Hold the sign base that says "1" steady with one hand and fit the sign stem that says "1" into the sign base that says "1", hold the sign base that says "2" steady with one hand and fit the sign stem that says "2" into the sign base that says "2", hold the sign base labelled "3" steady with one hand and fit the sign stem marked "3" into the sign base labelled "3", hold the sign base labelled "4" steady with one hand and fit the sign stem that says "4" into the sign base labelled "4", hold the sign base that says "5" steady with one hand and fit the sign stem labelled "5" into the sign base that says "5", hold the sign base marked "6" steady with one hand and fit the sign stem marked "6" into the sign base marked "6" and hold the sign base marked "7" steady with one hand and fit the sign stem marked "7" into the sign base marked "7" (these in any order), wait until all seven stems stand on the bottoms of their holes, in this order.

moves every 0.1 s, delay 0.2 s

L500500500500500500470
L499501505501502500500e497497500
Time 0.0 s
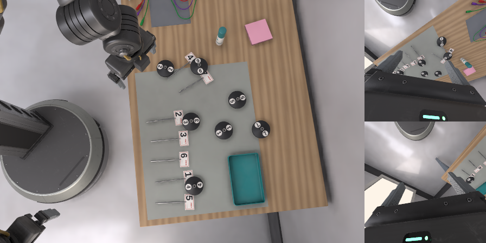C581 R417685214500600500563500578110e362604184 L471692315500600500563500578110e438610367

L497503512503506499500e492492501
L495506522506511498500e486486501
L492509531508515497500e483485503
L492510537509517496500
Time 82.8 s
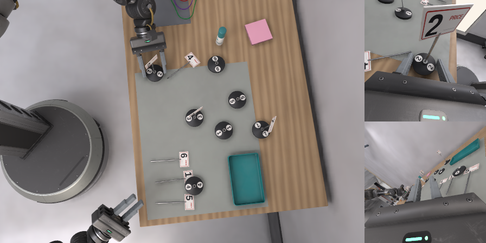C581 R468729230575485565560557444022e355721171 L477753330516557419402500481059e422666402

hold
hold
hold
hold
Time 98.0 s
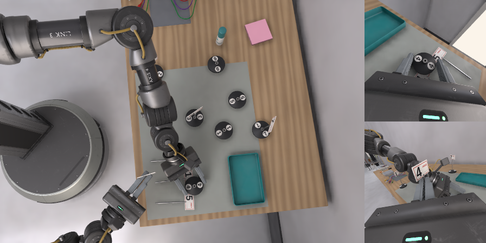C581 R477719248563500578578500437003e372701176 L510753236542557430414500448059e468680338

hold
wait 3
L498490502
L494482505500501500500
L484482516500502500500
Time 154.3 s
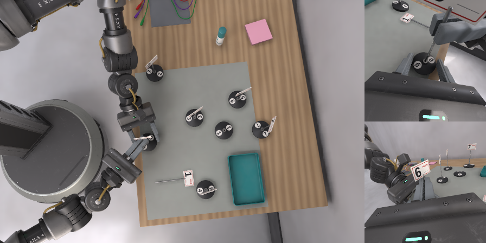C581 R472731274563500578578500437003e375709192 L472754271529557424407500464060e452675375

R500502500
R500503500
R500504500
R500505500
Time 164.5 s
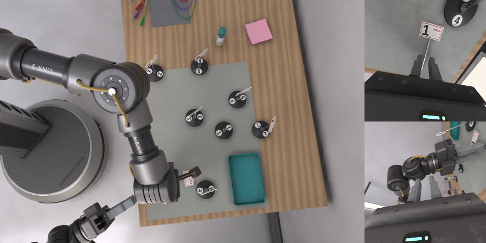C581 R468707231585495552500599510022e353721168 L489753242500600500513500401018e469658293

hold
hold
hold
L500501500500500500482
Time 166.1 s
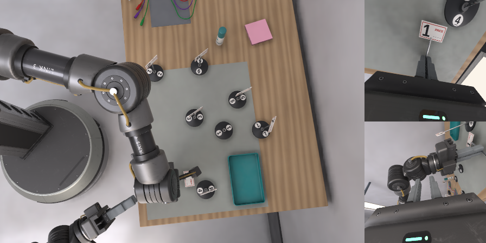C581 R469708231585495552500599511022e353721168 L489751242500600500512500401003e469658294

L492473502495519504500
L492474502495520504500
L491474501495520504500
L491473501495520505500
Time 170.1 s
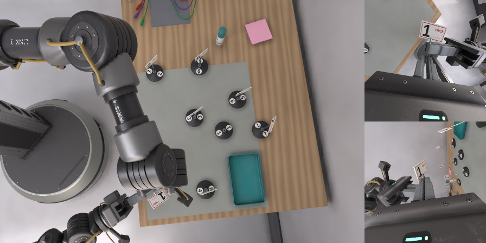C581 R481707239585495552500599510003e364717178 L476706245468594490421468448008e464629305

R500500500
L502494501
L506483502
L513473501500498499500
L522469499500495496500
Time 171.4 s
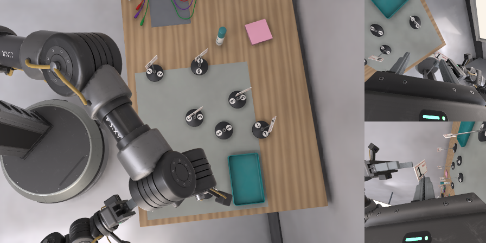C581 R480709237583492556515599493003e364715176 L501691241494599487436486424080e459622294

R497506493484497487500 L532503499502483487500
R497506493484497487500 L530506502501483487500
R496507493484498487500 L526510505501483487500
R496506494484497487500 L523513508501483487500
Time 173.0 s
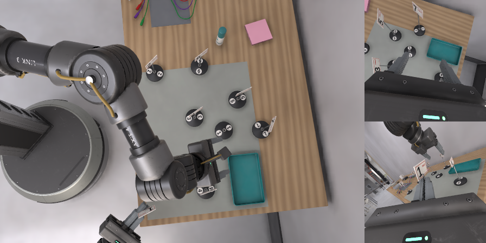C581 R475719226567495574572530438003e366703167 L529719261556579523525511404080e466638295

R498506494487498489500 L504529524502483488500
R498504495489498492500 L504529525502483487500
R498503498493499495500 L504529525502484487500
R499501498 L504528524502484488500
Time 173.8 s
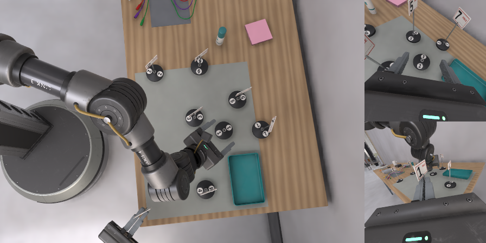C581 R474722223563500578578500437003e367699165 L532740279562559551563501422080e466662284

hold
hold
hold
L503508503500500500496
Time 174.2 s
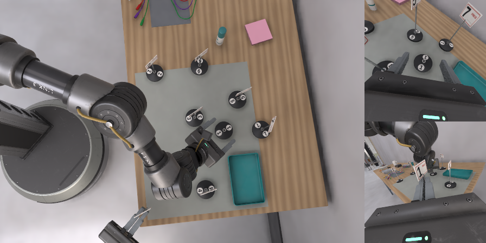C581 R474722223563500578578500437003e367699165 L533745281562558554566500425080e465667283

L507517506
L507522507
L506519505
L503513502e499513501
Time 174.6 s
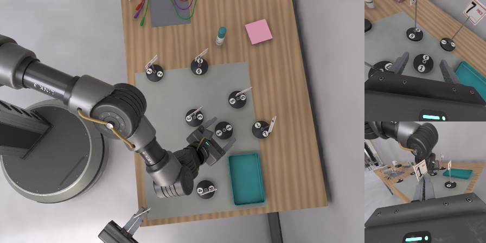C581 R474722223563500578578500437003e367699165 L535749283561558554566500425080e465670283

L501507501e500509503
Le501506504
hold
L500500500
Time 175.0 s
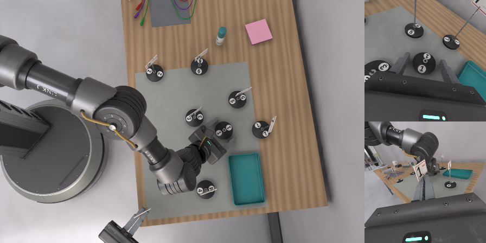C581 R474722223563500578578500437003e367699165 L536754284562558554566500425076e465675283

L500500500500500500460
L499500500500500500460
L499500500500500500460
L499500500500500500490
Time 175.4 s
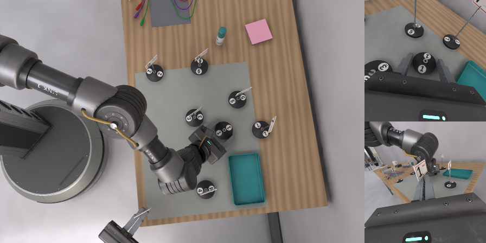C581 R474722223563500578578500437003e367699165 L536754284562558554566500425060e465676284

L500500500500500500490
L500500500500500500490
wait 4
L498490498500501500500
L495481495500502500500
L490480489500508499500
L484488483500515499500
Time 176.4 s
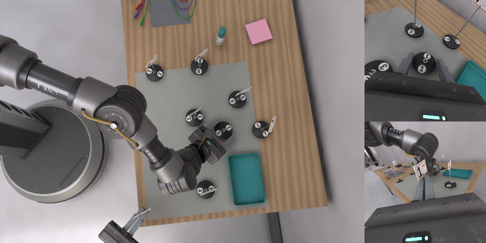C581 R474722223563500578578500437003e367699165 L535753284562558554565500424059e465675284

L480496479500519500500
L479498476500520500500
L478500475500520500500
L477500475500520500500e502487505
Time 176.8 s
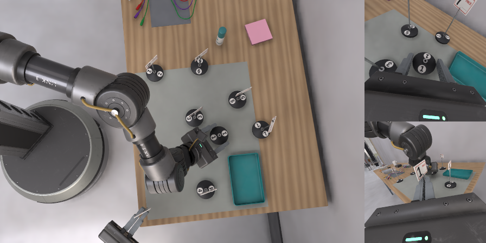C581 R474722223563500578578500437003e367699165 L530748278570557542552500414059e468667290

L476500475500520500500
L476499475500520500500
L476500475500520500500
L476500475500520500500e504501514
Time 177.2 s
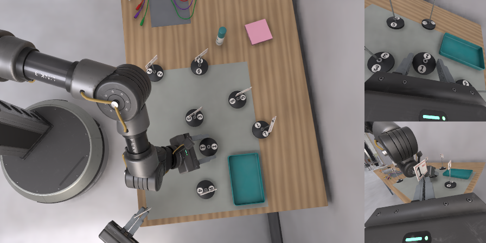C581 R474722223563500578578500437003e367699165 L523748269578557524530500405059e469662292

L476501475500520500500e506509522
L476500475500520500500e505512527
L476500475500520500500e506512528
L475500475500520500500e506510528
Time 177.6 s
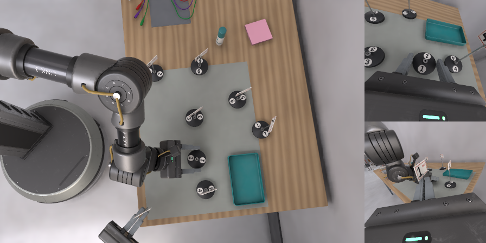C581 R474722223563500578578500437003e367699166 L512748258582557500499500400059e470662297

L474499474500521500500e504505528
L473500474500521500500e503504527
L473499475499521500500e502502528
L473500476499520500500e502504526
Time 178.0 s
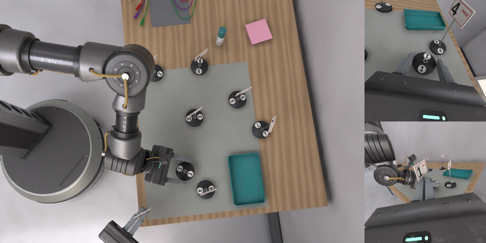C581 R474722223563500578578500437003e367699166 L503749248579557478473501404059e471666307

L474499475499521500500e501505525
R500497500 L473499474500521500500e501509521
R500490501 L472499475500521500500e500513519
R501482501 L473499475499521500500e499516517
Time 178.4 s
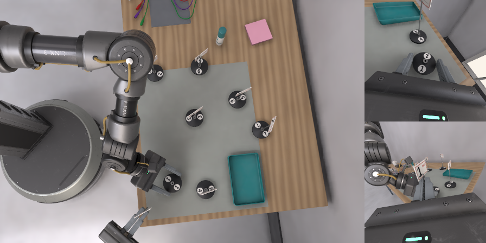C581 R474722223563500578578500437003e367699165 L494749239571557460451500413059e472667316

R503486505 L475500476499521500500e498517514
R506499508 L477502480499519500500e498514508
R506516508 L484509486500513500500
R504527504 L491514491
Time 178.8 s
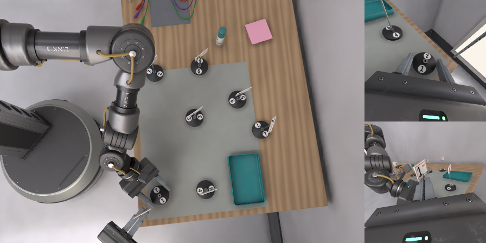C581 R475717224563500577577500437003e367696164 L482749228556558440427500432059e472673322

R501529502 L496514496500502500500
R501521502 L498508498
R501516503
R502513504
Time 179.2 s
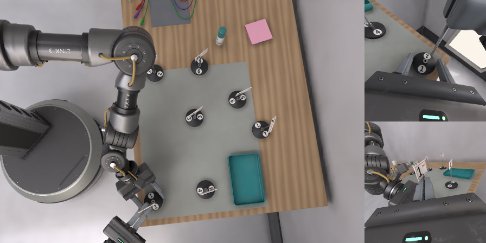C581 R477726226563500578578500437003e369701171 L478753224548558434419500441059e471677321

R502509502
hold
hold
hold
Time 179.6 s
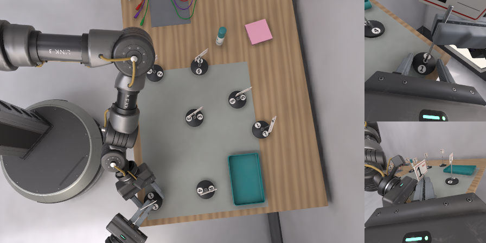C581 R477731227563500578578500437003e371704175 L478754224548557434419500441059e471678321

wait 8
R499500500
R499501499
R499503499
R500505499
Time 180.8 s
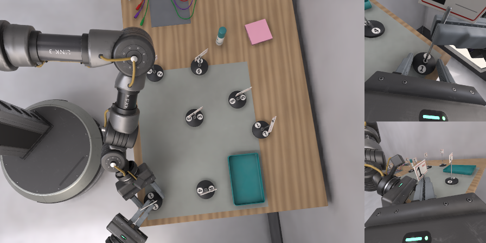C581 R477731227563500578578500437003e370704175 L478754224548557434419500441059e471678321

R500506501
R500506501
R500506500
R500508500500500500500
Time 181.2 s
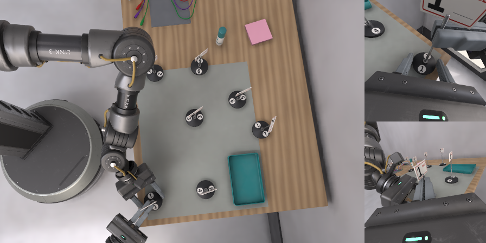C581 R477733227563500578578500437003e370705176 L478754224548557434419500441059e471678321

R500500500 L500500500
hold
hold
hold
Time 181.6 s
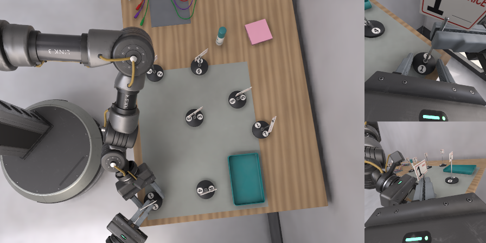C581 R477733227563499578578500437003e371706177 L477754224548557434419500441059e471678321

hold
hold
R501497500
R501495500
R500495500
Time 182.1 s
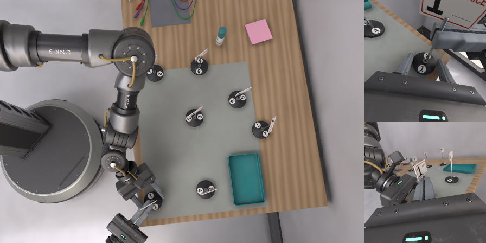C581 R477733227563500578578500437003e370705176 L477754224548557434419500441059e471678321

hold
hold
hold
hold
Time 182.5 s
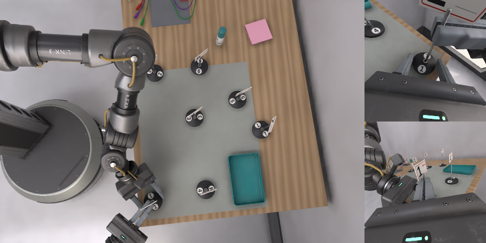C581 R477731227563500578578500437003e370704175 L477754224548557434419500441059e471678321

hold
hold
R500501500
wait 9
R501501500
R501502501
R501503501
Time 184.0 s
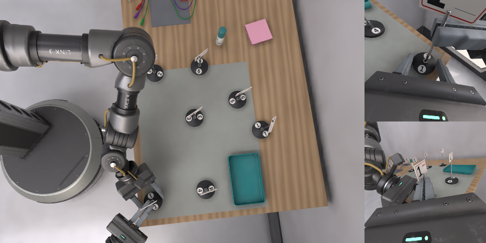C581 R477732227563500578578500437003e370705176 L478754224548557434419500441059e471678321

R501503500
R500504500
R500505500
R500506500
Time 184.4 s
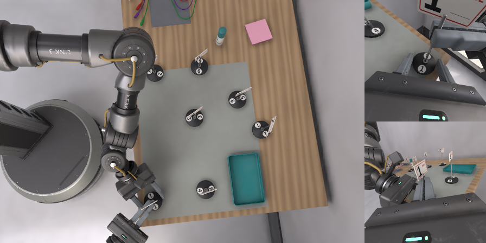C581 R478733227563500578578500437003e371705177 L478754224548557434419500441059e471678321

R500506500
R500506500
R500506500
R500505500
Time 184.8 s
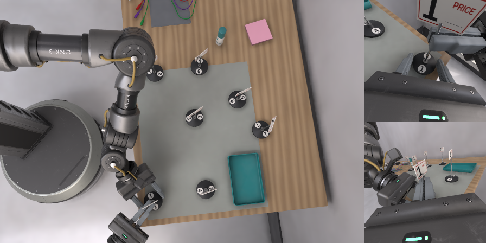C581 R478735227563500578578500437003e371706179 L478754224548558434419500441059e471678321

R500505500
hold
hold
R500500500
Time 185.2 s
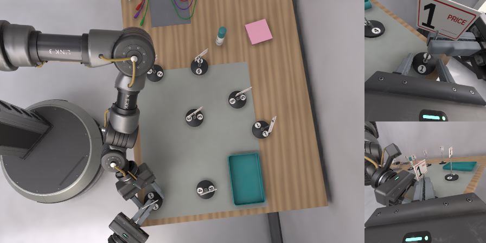C581 R478737227563500578578500437003e371707181 L478754224548557434419500441059e471678321

hold
hold
hold
hold
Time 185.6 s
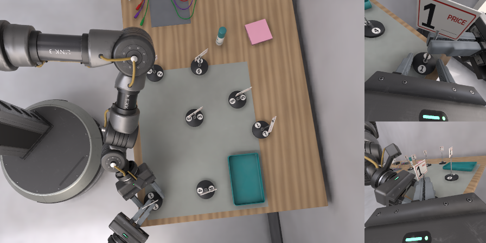C581 R478737227563500578578500437003e371707180 L478754224548557434419500441059e471678321

hold
R500500500500500500519
hold
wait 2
R498500497
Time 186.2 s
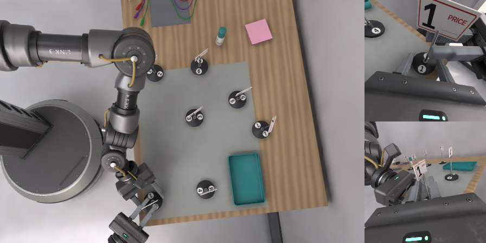C581 R478737227563500578578500437022e371707180 L478754224548557434419500441059e471678321

R491500490
R484498480
R476493471
R475488469 L500496501
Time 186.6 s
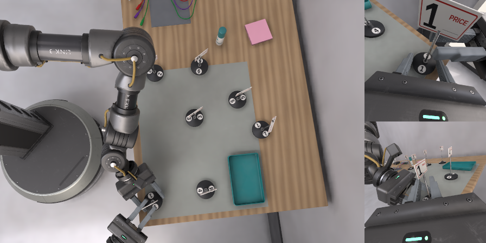C581 R476737225563500578578500437022e370707178 L478754224548557434419500441059e471678321

R479484475 L500487504500499500500
R486484484 L503476508500497500500
R493490493 L509472513500490500500
R497496498 L516473516500484500500
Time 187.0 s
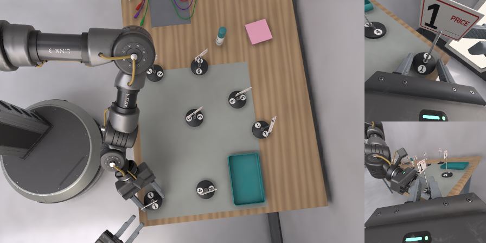C581 R468732214563500577577500437022e362705163 L478751225549558434420500440059e471677322

L520478518500480500500
L525483520500479500500
R500500500 L527488523500479499500e500490484
L530493526500479499500e500495484
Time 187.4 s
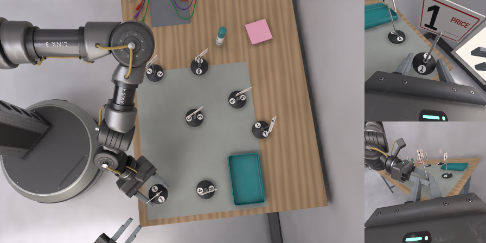C581 R466730213563500578578500437022e360703159 L484742232561558446434500425059e472670323

L530497527500479499500e500499481
L531499527500479500500
L531499527500478500500
L530500527501478500500e500499476
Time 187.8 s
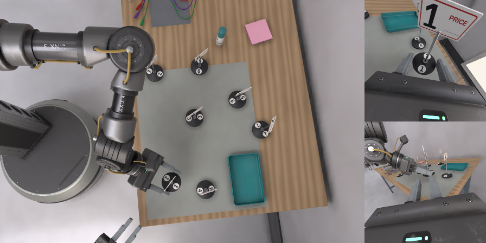C581 R466730213563500578578500437022e360703160 L495739242574557464456500410059e472668319

L529500528501478500500e497488472
L528500528501479499500e497482472
L528499528500479499500e498480474
L528499528500479500500e497481476
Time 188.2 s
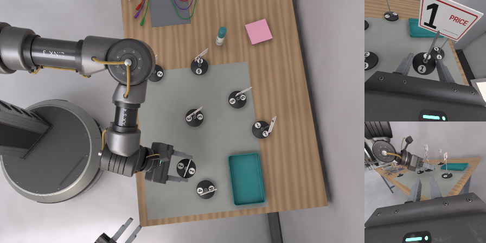C581 R466730213563500578578500437022e360703160 L505739251580558483480500402059e472667311

L528499528500478500500e495482477
L528499528500478500500e496488479
L527498527500479499500e497496485
L526500528500479500500e498503490
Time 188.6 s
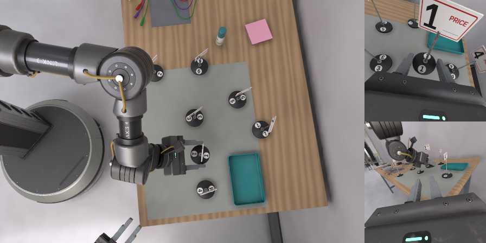C581 R466730213563500578578500437022e360703159 L517739263581558509511500401059e471659302

L525502528501479500500
L524505526500479500500
L521511523500480500500
L519516521500480500500
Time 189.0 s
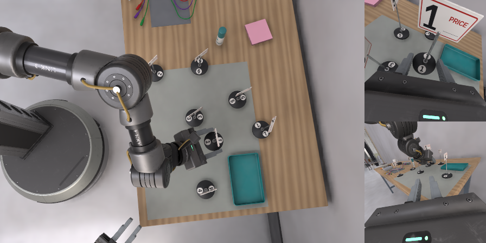C581 R466730213563500578578500437022e360703160 L527740274575558532539500408059e470659297

L516519517500482499500
L512521514500485499500
L506523509500491499500
L502521504
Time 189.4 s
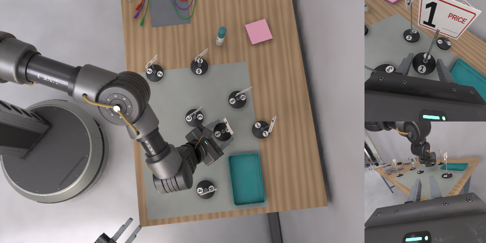C581 R466730213563500578578500437022e360703160 L535746282564558550561500421059e468668290

L501514501
L500506500
L500502500
hold
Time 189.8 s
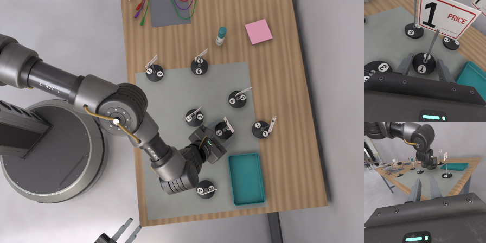C581 R466730213563500578578500437022e360703160 L536754284562557554566500425059e465677286

hold
hold
L500500500
hold
hold
